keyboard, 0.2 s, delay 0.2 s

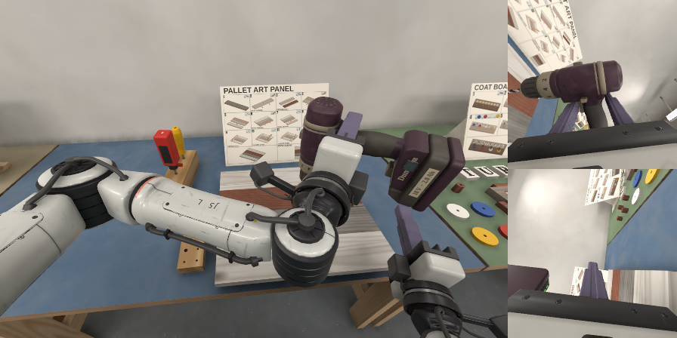R 334 367 284, 32 0 95, 0 100 0, 0. L 177 197 333, 49 1 87, 2 -100 0, 59. Base. Head 0 40. Camera 516, 0 64 76, 100 0 0

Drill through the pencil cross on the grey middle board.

R> d9 w8 i1 j2 L> x10
